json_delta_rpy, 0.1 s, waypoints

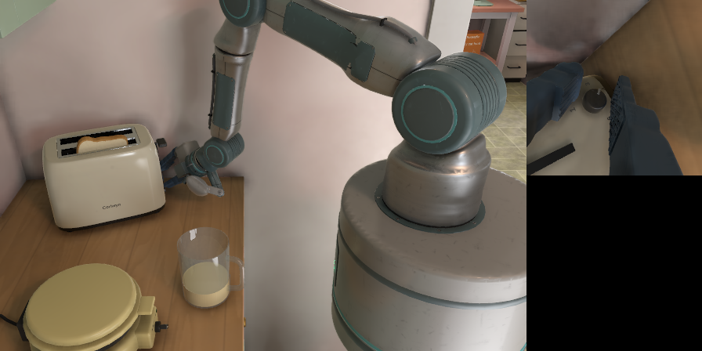R 704 -227 26, 76 -12 -64, -57 34 -75, 31. Camera 37 704 740, 33 -78 -53, -92 -39 0

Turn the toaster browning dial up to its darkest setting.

{"arm": {"position": {"x": 3.4, "y": -2.0, "z": 0.3}, "rotation": {"roll": -11.4, "pitch": -11.0, "yaw": 0.8}}}
